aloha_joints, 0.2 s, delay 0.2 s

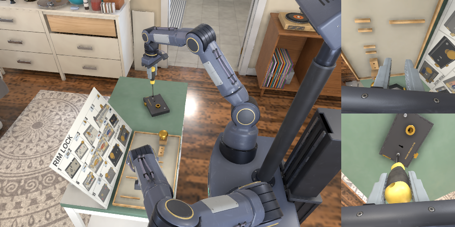R joints 6 39 -42 64 10 72 -13, 500 -505 187, 1 0 -100, 46 89 1, 33. L joints 22 49 50 111 -57 34 -33, 452 2 116, 15 -49 -86, 98 -2 19, 22. Torso joints 565. Base. Camera 290 564 948, 7 -72 -69, -99 -12 3
[0.385, 0.851, 0.881, 1.938, -1.000, 0.593, -0.584, 0.20, 0.106, 0.673, -0.734, 1.119, 0.174, 1.258, -0.223, 0.30, 0.565, 0.000, 0.000, 0.000]

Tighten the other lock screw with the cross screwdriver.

[0.385, 0.852, 0.879, 1.939, -1.001, 0.591, -0.584, 0.20, 0.204, 0.637, -0.538, 1.109, 0.036, 1.258, -1.106, 0.00, 0.565, 0.000, 0.000, 0.000]
